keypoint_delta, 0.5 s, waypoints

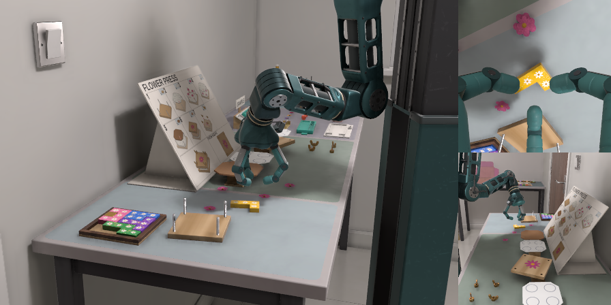R 62 392 1103, -3 100 -1, 35 0 -94, 37, tips 0 -27 136, 23 14 137, -23 13 136. Base. Camera 449, 0 28 96, 100 -1 0

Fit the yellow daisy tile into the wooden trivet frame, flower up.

R501525502506500495503499504t500500500i500500500m500500500 B500500500
